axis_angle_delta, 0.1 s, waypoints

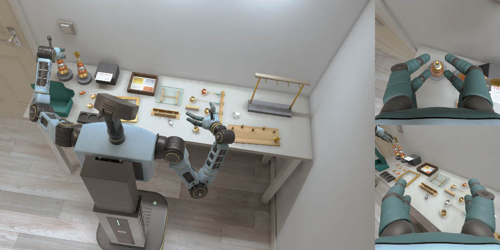R 332 -330 273, 76 56 -34, 59 -81 0, 112, tips 19 -66 131, 19 66 131, -19 66 131, -19 -66 131. L 637 512 203, 65 18 -74, 27 -96 0, 27, tips 19 21 131, 19 -21 131, -19 -21 131, -19 21 131. Base. Camera -598 -300 1608, 53 1 -85, 13 -99 6

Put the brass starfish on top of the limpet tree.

right position: 0.0 -0.1 0.0; rotation: 0.06 -0.94 -0.33 0.1; index: 0.0 0.0 0.0; middle: 0.0 0.0 0.0
left position: -2.9 -1.6 0.4; rotation: -0.14 0.54 -0.83 0.8; gripper: 2.5; thumb: 0.0 0.0 0.0; index: 0.0 0.0 0.0; middle: 0.0 0.1 0.0; ring: 0.0 0.0 0.0
base: 0.0 0.0 0.0
